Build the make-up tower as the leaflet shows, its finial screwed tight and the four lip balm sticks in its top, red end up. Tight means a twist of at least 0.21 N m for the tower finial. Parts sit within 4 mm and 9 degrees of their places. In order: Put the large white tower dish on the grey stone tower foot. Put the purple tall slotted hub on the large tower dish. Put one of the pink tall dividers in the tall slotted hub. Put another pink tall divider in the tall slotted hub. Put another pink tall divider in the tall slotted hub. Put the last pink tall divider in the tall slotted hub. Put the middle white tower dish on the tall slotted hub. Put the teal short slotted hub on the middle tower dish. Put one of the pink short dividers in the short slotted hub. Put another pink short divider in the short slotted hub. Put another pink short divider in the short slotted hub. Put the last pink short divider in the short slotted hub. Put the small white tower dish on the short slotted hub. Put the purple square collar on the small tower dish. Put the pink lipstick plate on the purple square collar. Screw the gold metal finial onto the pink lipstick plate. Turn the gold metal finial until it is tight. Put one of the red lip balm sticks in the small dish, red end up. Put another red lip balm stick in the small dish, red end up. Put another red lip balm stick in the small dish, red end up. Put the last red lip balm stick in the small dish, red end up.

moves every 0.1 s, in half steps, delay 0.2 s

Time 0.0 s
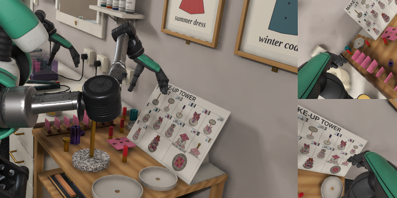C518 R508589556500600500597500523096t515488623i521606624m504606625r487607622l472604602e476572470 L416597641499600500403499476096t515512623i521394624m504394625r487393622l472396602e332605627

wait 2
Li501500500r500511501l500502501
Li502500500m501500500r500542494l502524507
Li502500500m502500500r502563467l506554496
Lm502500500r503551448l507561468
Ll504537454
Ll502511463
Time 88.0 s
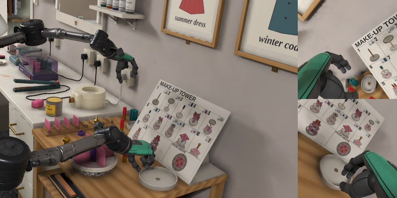C518 R511650525526595519579468552013t515533625i523561625m507561626r490540566l478539559e428603434 L488599619516596521429526435052t515487625i524420625m507420626r490460566l479461560e387564632

L515560588500498492500e485528522
L515564584500496492500
R500500500 L514570578500496492500
L514576576500496492500
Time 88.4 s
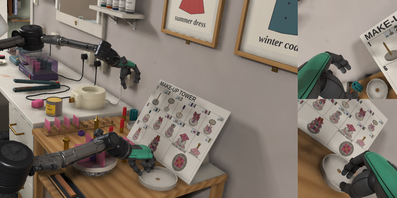C518 R512654527529594519578465553013t515533625i523561625m507561626r490540566l478539559e429607437 L492611638521595521432530433052t515487625i524420625m507420626r490460566l479461560e383570638

L512576576500496490500
L512576574500498490500
L514576572502498492500e510538494
L514576572502496492500e514538488
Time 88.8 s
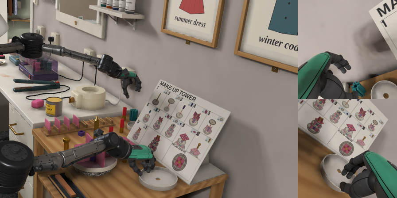C518 R512654527529594519578465553013t515533625i523561625m507561626r490540566l478539559e429607437 L496627655526594521436533431052t515487625i524420625m507420626r490460566l479461560e382579640

L512568566500496492500e516540484
L510558556500498492500e516536484
L507536534
L502516514
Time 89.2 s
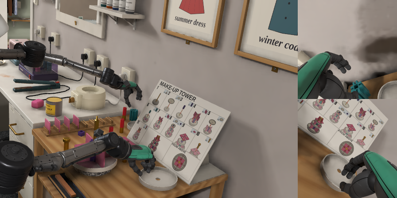C518 R512654527529594519578465552013t515533625i523561625m507561626r490540566l478539559e429607437 L499643670530593522440536429052t515487625i524420625m507420626r490460566l479461560e385588638

L502500502500498498500
hold
hold
R500520500
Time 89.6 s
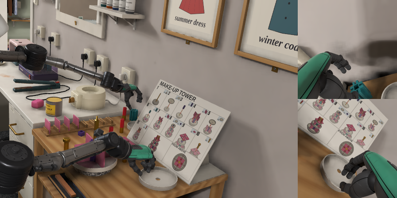C518 R512654527529594519578465552013t515533625i523561625m507561626r490540566l478539559e429607437 L499647673532592522441537429052t515487625i524420625m507420626r490460566l479461560e386591636

R500540498
R500548498
R500540500
R498524500
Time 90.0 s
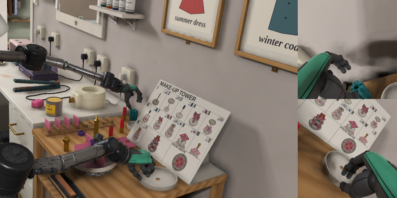C518 R512660527529594519578465552013t515533625i523561625m507561626r490540566l478539559e428609438 L499647673532592522441537429052t515487625i524420625m507420626r490460566l479461560e386591636

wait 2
R500504500t500498500
Rt500501500i500497500m500496500
Rt500504501i500495500m500494500
Rt500503501i500495500m500494500
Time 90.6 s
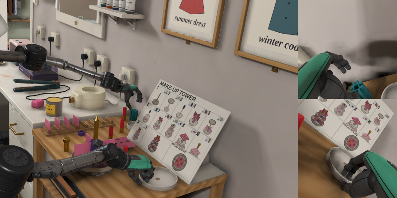C518 R512664527529594519578465553012t515535624i523561625m507561626r490540566l478539559e428611438 L499647673532592522441537429052t515487625i524420625m507420626r490460566l479461560e387591636

Rt500503501i500495500m500494500
Rt500505500i500495500m500494499
Rt500501500i500497500m500498499
Rt501509496i499496498m499495497r500500499l501500499
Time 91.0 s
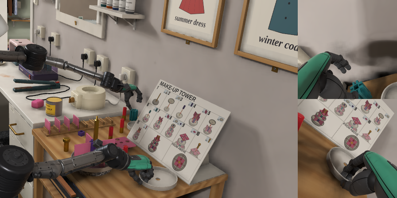C518 R512664527529594519578465553003t515538625i524556626m507555626r490540566l478539559e428611438 L499647673532592522441537429052t515487625i524420625m507420626r490460566l479461560e387591636

Rt501517493i498493496m499492495r500500497l501500497
R500498500t502522490i498490495m499489494
R500476500t502520491r500500497l501500497
R496448502500502500500i498490496r500500497l501501497
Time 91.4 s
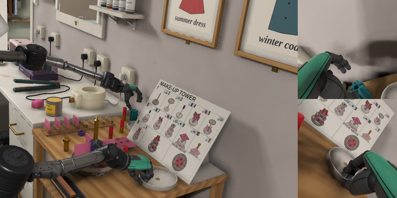C518 R512664527529594519578465553000t515540624i524554625m507554626r490540565l479539558e428611438 L499647673532592522441537429052t515487625i524420625m507420626r490460566l479461560e387591636

R480426507500508498500t501516494i498492497m498490495
R464414513502516498500t501514495i498493498m498491496r500500497l500500498
R455408519502522498500t502517494i497492497m498490495r500501497l500500498
R449404522500526496500t502519492i497491496m498489494l500500498
